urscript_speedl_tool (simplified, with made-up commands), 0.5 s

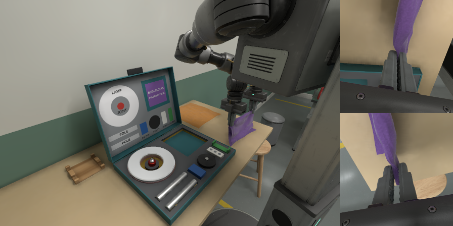R 485 441 878, 4 100 -5, -65 7 76, 9. L 316 441 734, 4 100 -5, 64 -7 -76, 2. Base. Camera 546, 1 47 88, 100 -2 0

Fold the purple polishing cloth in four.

right: speedl(in_tool([0.020, -0.006, -0.050, 0.16, 0.03, 0.15]), a=5)
right: rq_move(243)
left: speedl(in_tool([-0.019, -0.028, -0.053, -0.16, -0.02, 0.14]), a=5)
left: rq_move(248)
set_base([0.000, 0.000, 0.000])
